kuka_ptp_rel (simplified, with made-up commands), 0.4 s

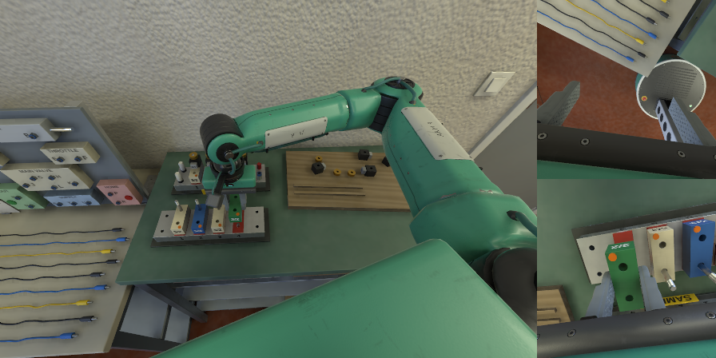R joints 89 28 -90 120 -91 90 109, 440 -50 115, -1 0 -100, 29 96 0, 29. L joints 7 99 17 123 111 -104 37, 382 449 289, 0 0 -100, 0 -100 0, 110. Torso joints 622. Base. Head -20 49. Camera 128 -25 560, 62 -23 -75, -34 -94 0

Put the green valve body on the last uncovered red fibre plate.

R: PTP_REL {A1 -3.38, A2 -0.15, A3 -2.70, A4 -0.51, A5 -4.74, A6 -2.24, A7 -0.14}
R: GRIP(0.1)
L: PTP_REL {A1 0.09, A2 -0.10, A3 -0.03, A4 0.03, A5 -0.04, A6 -0.09, A7 0.03}
